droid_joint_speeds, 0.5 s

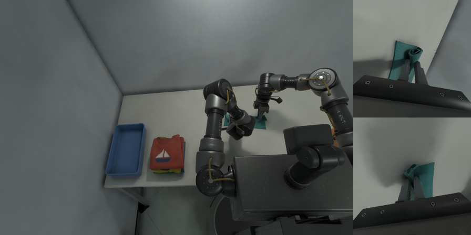R joints 103 0 -128 74 -61 37 76, 536 -78 26, -26 0 -97, -97 2 26, 10. L joints 104 -6 -136 123 -74 -56 135, 529 89 32, 77 -8 -63, 64 -2 77, 14. Torso joints 633. Base. Camera -127 278 1074, 55 13 -83, 1 -99 -14

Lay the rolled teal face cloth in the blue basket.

[0.02, 0.05, 0.04, 0.11, 0.02, -0.11, 0.06, 0.95, 0.05, 0.11, 0.10, 0.05, 0.12, 0.14, -0.19, 0.80, 0.000, 0.000, 0.000, 0.000]
